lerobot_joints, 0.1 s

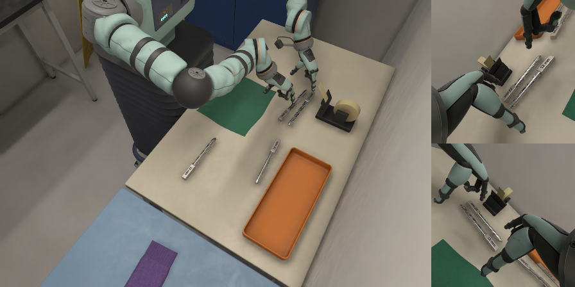R joints 87 31 -90 103 66 -83 125, 480 25 87, -1 9 -100, 100 8 0, 61, tips 13 -11 103, 13 89 104, 5 37 63. L joints 59 58 -65 107 62 -62 72, 514 152 66, -3 -8 -100, -95 31 0, 61, tips 13 11 103, 13 -89 104, 5 -37 63. Torso joints 271. Base. Camera 659 -655 883, -28 44 -85, 85 53 -1
{"right_j1.pos": 86.9, "right_j2.pos": 31.3, "right_j3.pos": -90.1, "right_j4.pos": 103.1, "right_j5.pos": 65.9, "right_j6.pos": -83.0, "right_j7.pos": 124.8, "right_grip.pos": 75, "right_thumb_x.pos": 12.8, "right_thumb_y.pos": -10.6, "right_thumb_z.pos": 103.2, "right_index_x.pos": 13.2, "right_index_y.pos": 88.9, "right_index_z.pos": 103.9, "right_middle_x.pos": 4.9, "right_middle_y.pos": 36.8, "right_middle_z.pos": 62.7, "left_j1.pos": 58.6, "left_j2.pos": 57.5, "left_j3.pos": -65.5, "left_j4.pos": 107.3, "left_j5.pos": 62.1, "left_j6.pos": -62.5, "left_j7.pos": 72.3, "left_grip.pos": 75, "left_thumb_x.pos": 13.0, "left_thumb_y.pos": 10.8, "left_thumb_z.pos": 103.2, "left_index_x.pos": 13.4, "left_index_y.pos": -88.7, "left_index_z.pos": 103.7, "left_middle_x.pos": 5.1, "left_middle_y.pos": -36.5, "left_middle_z.pos": 62.7, "t1.pos": 270.8, "forward.pos": 0.0, "left.pos": 0.0, "turn_left.pos": 0.0}

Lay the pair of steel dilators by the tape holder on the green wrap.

{"right_j1.pos": 86.0, "right_j2.pos": 30.7, "right_j3.pos": -90.2, "right_j4.pos": 100.8, "right_j5.pos": 64.8, "right_j6.pos": -81.2, "right_j7.pos": 123.1, "right_grip.pos": 73, "right_thumb_x.pos": 12.8, "right_thumb_y.pos": -8.6, "right_thumb_z.pos": 104.2, "right_index_x.pos": 13.2, "right_index_y.pos": 86.9, "right_index_z.pos": 104.9, "right_middle_x.pos": 5.4, "right_middle_y.pos": 36.1, "right_middle_z.pos": 62.4, "left_j1.pos": 58.5, "left_j2.pos": 56.6, "left_j3.pos": -65.7, "left_j4.pos": 105.6, "left_j5.pos": 61.8, "left_j6.pos": -61.7, "left_j7.pos": 71.4, "left_grip.pos": 71, "left_thumb_x.pos": 13.0, "left_thumb_y.pos": 6.8, "left_thumb_z.pos": 104.2, "left_index_x.pos": 13.4, "left_index_y.pos": -82.7, "left_index_z.pos": 104.7, "left_middle_x.pos": 5.0, "left_middle_y.pos": -36.7, "left_middle_z.pos": 62.9, "t1.pos": 270.8, "forward.pos": 0.0, "left.pos": 0.0, "turn_left.pos": 0.0}
